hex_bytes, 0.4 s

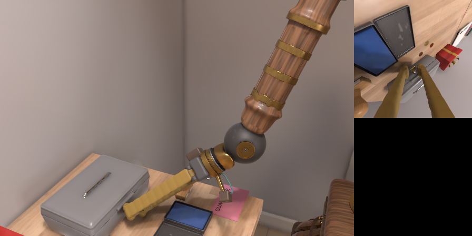R -110 627 663, -80 59 -1, -39 -55 -74, 34. Camera 671, -1 48 87, 100 2 0

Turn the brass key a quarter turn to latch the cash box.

7FB8067FC800800800FFF
